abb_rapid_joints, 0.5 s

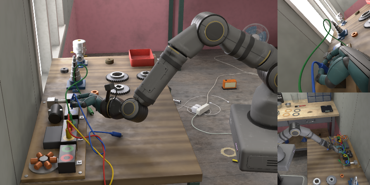R joints -9 50 11 92 49 -60 61, 687 71 84, 97 22 -5, 21 -97 -15, 5, tips 14 26 90, 16 48 92, 6 38 53. Torso joints 505. Camera 371 1163 645, 9 -90 -43, -100 -9 0
MoveAbsJ [-9.2,50.4,10.6,91.6,48.8,-59.8,61.0], vmax, fine, tool0;
g_MoveTo 4.7;
Set_thumb [14.4,26.0,90.2];
Set_index [15.7,48.3,91.7];
Set_middle [5.5,38.2,53.0];
Set_torso [504.6];

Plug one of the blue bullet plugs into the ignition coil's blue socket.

MoveAbsJ [-8.9,52.3,10.2,89.4,48.2,-59.2,61.2], vmax, fine, tool0;
g_MoveTo 0.0;
Set_thumb [15.5,30.2,88.9];
Set_index [16.3,44.3,89.6];
Set_middle [5.5,38.3,53.0];
